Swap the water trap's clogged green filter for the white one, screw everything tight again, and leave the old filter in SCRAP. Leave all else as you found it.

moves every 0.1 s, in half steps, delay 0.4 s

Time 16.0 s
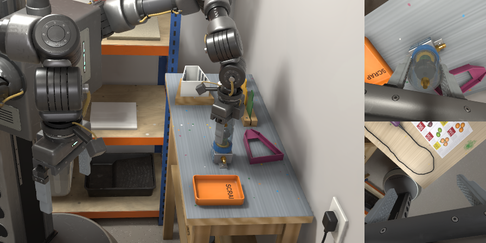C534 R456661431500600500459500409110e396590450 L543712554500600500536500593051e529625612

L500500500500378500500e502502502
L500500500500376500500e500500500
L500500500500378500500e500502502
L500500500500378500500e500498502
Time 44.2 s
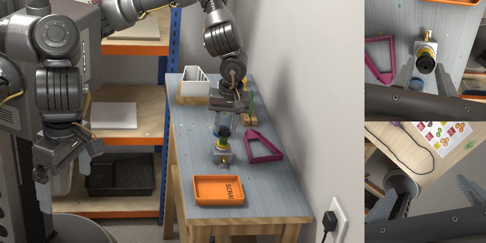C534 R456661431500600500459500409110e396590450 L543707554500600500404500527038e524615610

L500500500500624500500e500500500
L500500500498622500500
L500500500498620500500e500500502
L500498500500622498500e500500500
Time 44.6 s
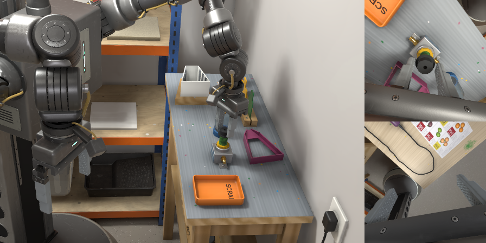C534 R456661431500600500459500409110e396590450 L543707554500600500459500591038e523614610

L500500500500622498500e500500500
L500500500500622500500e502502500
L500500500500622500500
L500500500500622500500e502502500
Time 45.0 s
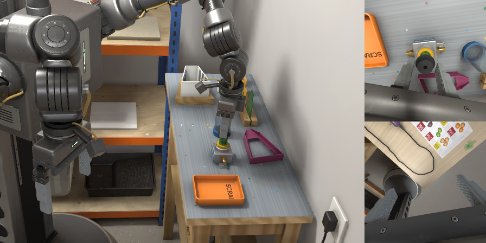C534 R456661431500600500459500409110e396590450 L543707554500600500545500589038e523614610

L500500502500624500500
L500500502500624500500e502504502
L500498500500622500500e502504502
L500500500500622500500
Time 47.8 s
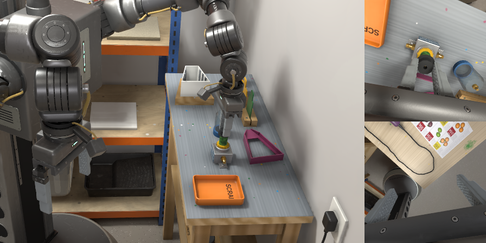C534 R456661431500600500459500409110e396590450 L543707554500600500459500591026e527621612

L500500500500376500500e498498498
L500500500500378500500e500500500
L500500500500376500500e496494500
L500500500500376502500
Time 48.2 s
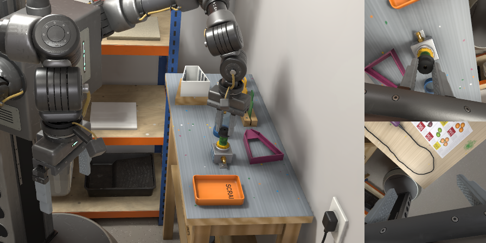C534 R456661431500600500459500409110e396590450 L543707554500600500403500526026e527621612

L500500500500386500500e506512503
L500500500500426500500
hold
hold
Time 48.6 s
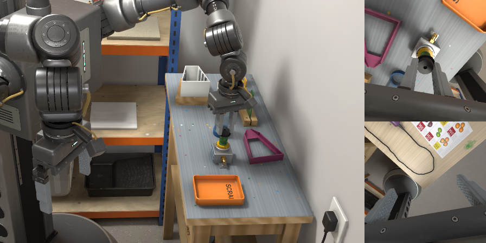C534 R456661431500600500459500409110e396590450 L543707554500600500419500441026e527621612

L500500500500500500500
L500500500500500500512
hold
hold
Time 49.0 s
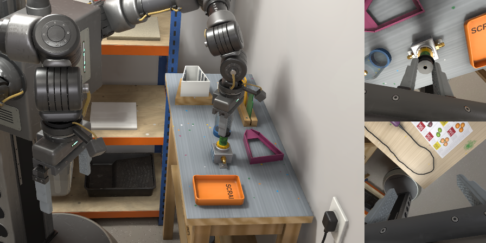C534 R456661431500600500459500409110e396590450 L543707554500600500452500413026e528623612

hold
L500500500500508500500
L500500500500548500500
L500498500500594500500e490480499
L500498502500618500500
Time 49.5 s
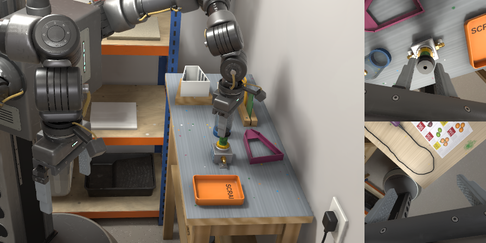C534 R456661431500600500459500409110e396590450 L543707554500600500452500413038e528623612

L500498500500622500500
L500500500500622500500e486476495
L500500500500624500500
L500500502500622500500e483474492
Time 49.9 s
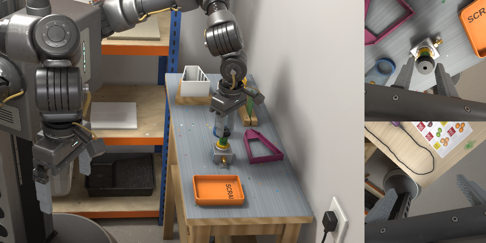C534 R456661431500600500459500409110e396590450 L543707554500600500418500442038e526620611

L500500500500622500500e488482497
L500498500500622500500
L500498500500620500500e502500502
L500500500500622500500
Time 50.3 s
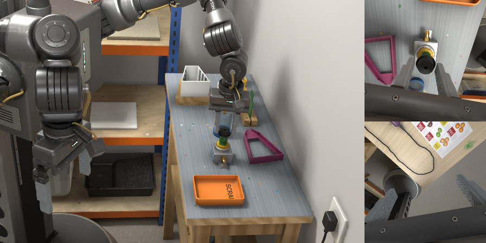C534 R456661431500600500459500409110e396590450 L543707554500600500404500527038e523615610

L500502500500622500500e504506502
L500500500498624500500
L500500502500622500500e500500504
L500498500500622500500e502502502
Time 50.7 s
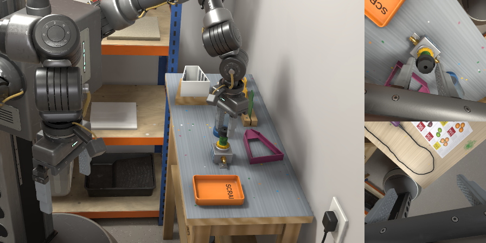C534 R456661431500600500459500409110e396590450 L543707554500600500459500591038e523614609

L500500500500624500500
L500500500500624500500e502500502
L500500500500622500500
L500500500500622500500e502502502
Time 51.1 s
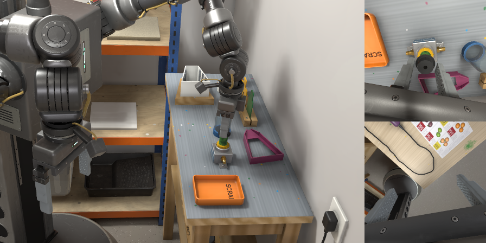C534 R456661431500600500459500409110e396590450 L543707554500600500545500589038e523614610

L500498500498622500500e502504504
L500500502500622500500e502502504
L500500500500616500477e502502502
L500500500500572500500
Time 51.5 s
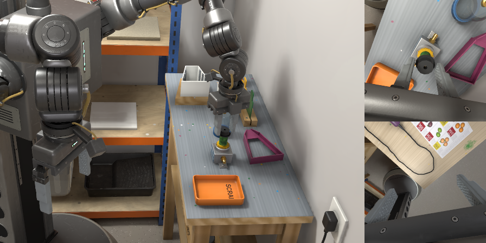C534 R456661431500600500459500409110e396590450 L543707554500600500598500521038e522613609

L500500500500528500500
hold
L500498500500492500500
L500498500500450500500
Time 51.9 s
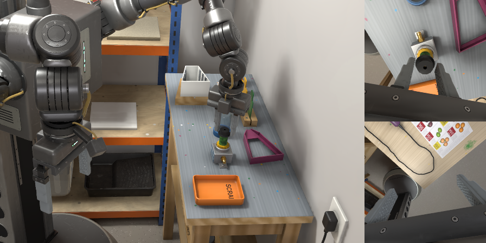C534 R456661431500600500459500409110e396590450 L543707554500600500582500442029e523614610

L500498500500406500500
L500498500500382500500
L500498500500378500500
L500498500500376500500
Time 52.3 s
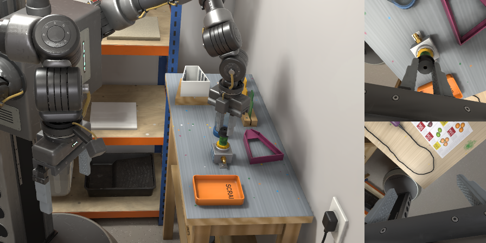C534 R456661431500600500459500409110e396590450 L543707554500600500582500443025e523615610

L500498500500376500500e508514505
L500498500500378500500e502504502
L500498500500380500500e498498500
L500498500500378500500e500500500
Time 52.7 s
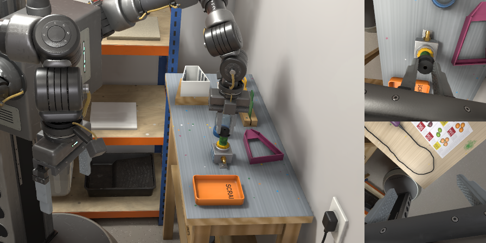C534 R456661431500600500459500409110e396590450 L543707554500600500597500522025e527620612

L500498500500376500500e500498500
L500498500500376500500e500500500
L500498500500378500500e498498498
L500498500500378500500e500500500
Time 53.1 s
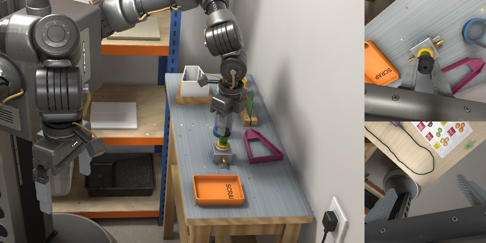C534 R456661431500600500459500409110e396590450 L543707554500600500545500589025e527621612

L500498500500378500500e500498500
L500498500500378500500e500500500
L500498500500378500500e498498500
L500498500500378500500e500500500
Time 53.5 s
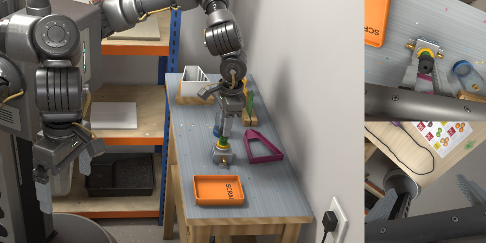C534 R456661431500600500459500409110e396590450 L543707554500600500458500591025e527621612

L500498500500378500500e498496500
L500498500500378500500e500500500
L500498500500378500500e498496500
L500498500500378500500e502502502
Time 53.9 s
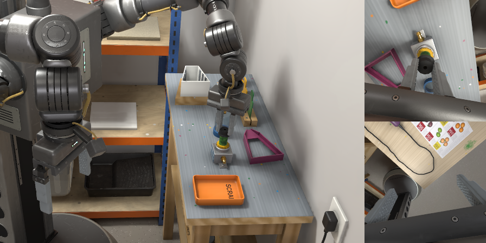C534 R456661431500600500459500409110e396590450 L543707554500600500403500525025e527621612

L500498500500384500500
L500498500498426500500
L500498500498470500500
hold
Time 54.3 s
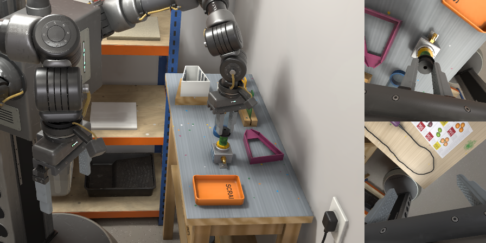C534 R456661431500600500459500409110e396590450 L543707554500600500419500442025e527621612

hold
hold
hold
hold
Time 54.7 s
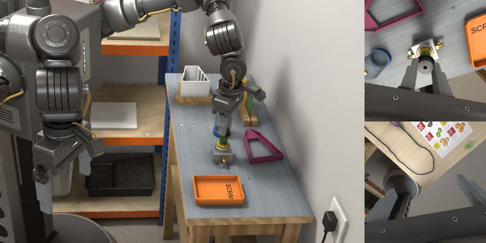C534 R456661431500600500459500409110e396590450 L543707554500600500452500412025e528623612

hold
hold
L500498500500500500513
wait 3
L500500500500528500500e494490501
L500500500500574500500
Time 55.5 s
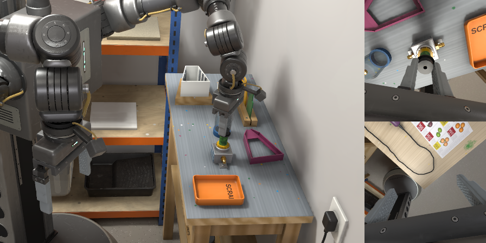C534 R456661431500600500459500409110e396590450 L543707554500600500452500412038e528623612

L500498500500608500500
L500498500500620500500e488474497
L500500502500622500500
L500500500500622500500
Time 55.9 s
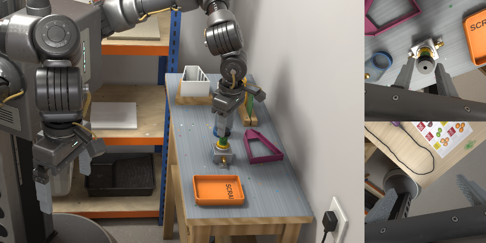C534 R456661431500600500459500409110e396590450 L543707554500600500432500426038e527621612

L500500500500622500500e483476492
L500498500500622500500
L500498502500622500500e492490497
L498500500500622500500e502502502
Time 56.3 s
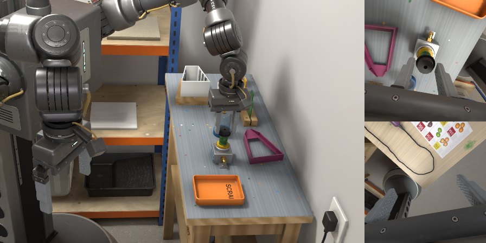C534 R456661431500600500459500409110e396590450 L543707554500600500400500505038e525616611

L500502500500622500500
L502500500500624500500e502500500
L500498500500622500500
L500500500500620500500e502502504
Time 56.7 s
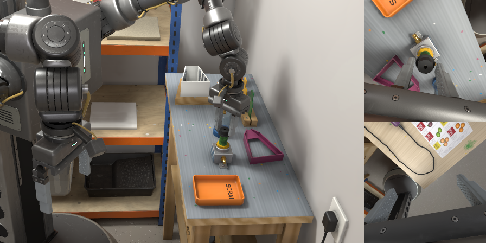C534 R456661431500600500459500409110e396590450 L543707554500600500440500580038e523614610

L500500500498622500500e502504504
L500500502500624500500e502502504
L500498500500622498500e502500502
L500498500500622500500
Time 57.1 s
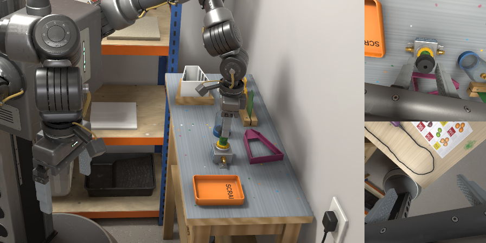C534 R456661431500600500459500409110e396590450 L543707554500600500524500597038e522613609

L500500500500622500500e500500500
L500500500500622500500
L500502502500622500500e502502502
L500498500500624500500e500500502
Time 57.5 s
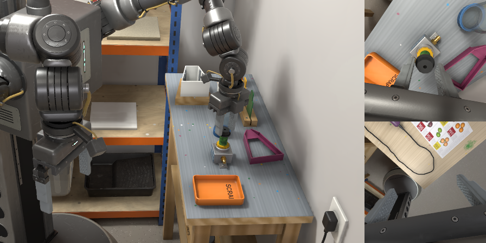C534 R456661431500600500459500409110e396590450 L543707554500600500591500542038e522613610

L500500500500596500477e504506504
L500500500500548500500
hold
L500498500500502500500
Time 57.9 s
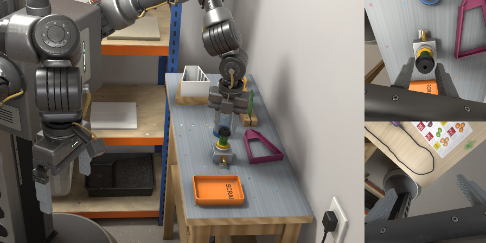C534 R456661431500600500459500409110e396590450 L543707554500600500590500456038e522613610

hold
hold
L500498500500472500500
L500498500500426500500
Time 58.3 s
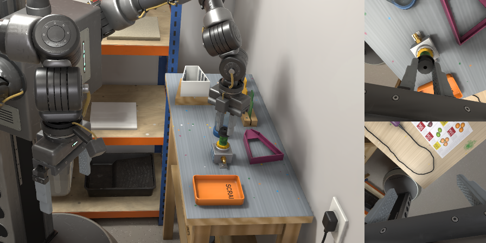C534 R456661431500600500459500409110e396590450 L543707554500600500578500438026e523614610

L500498500500392500500
L500498500500378500500
L500498500500378500500
L500498500498378500500
L500498500498378500500e506508505
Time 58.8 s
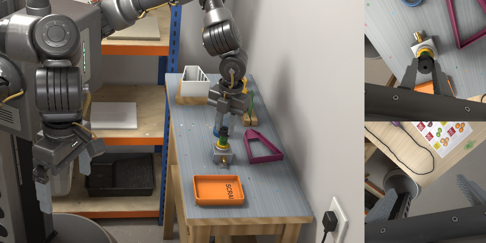C534 R456661431500600500459500409110e396590450 L543707554500600500595500468026e524616611

L500496500500378500500e500500500
L500496500500376500500e496492498
L500496500500376500500
L500496500500378500500e496494498
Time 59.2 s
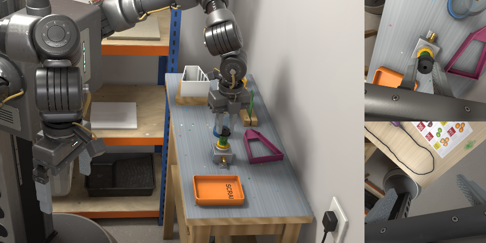C534 R456661431500600500459500409110e396590450 L543707554500600500585500553026e527621612

L500496500500378500500
L500496500500378500500e496494498
L500496500500376500500
L500496500500378500500e496492498
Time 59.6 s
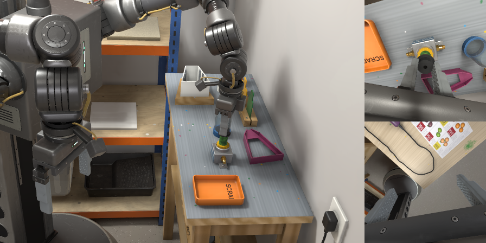C534 R456661431500600500459500409110e396590450 L543707554500600500513500599025e527621612

L500496500500378500500
L500496500500376500500e496492498
L500494500500376500500
L500494500500378500500e496494498
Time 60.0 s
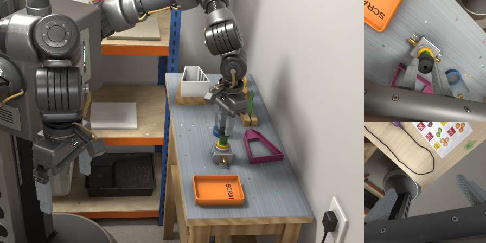C534 R456661431500600500459500409110e396590450 L543707554500600500431500573025e527621612

L500494500500378500500e496492500
L500494500500378500500e494490495
L500494500500376500500
L500496500500404500500
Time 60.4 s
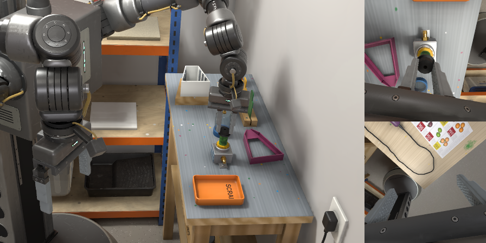C534 R456661431500600500459500409110e396590450 L543707554500600500400500492025e527621612

L500502502500450500500
hold
hold
hold
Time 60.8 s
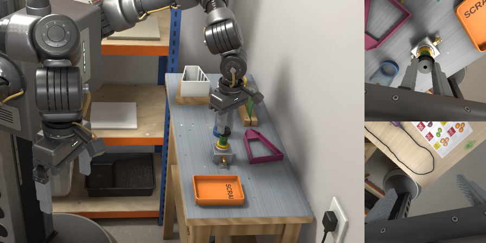C534 R456661431500600500459500409110e396590450 L543706554500600500441500419025e527621612

hold
hold
L500502500
hold
